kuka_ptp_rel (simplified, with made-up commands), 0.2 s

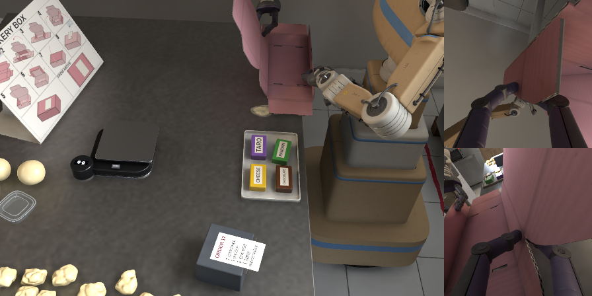R joints 51 39 -64 59 -51 39 132, 458 -169 58, 13 91 -40, 90 -28 -33, 0, tips 0 -1 144, 0 13 145. L joints 44 47 -87 113 -16 -1 -32, 294 35 58, 12 -88 -46, 94 24 -22, 0, tips 0 9 146, 0 -5 145. Torso joints 495. Base. Camera 538 1418 1114, 3 -69 -72, -100 -5 2

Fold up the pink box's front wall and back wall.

R: PTP_REL {A1 0.01, A2 -0.03, A3 -0.03, A4 -0.06, A5 0.01, A6 0.02, A7 -0.02}
R: SET_thumb({thumb_x 0.0, thumb_y -2.2, thumb_z 1.9})
R: SET_index({index_x 0.0, index_y 3.1, index_z 2.1})
L: PTP_REL {A1 0.56, A2 0.67, A3 -2.76, A4 1.27, A5 2.57, A6 -0.56, A7 -13.73}
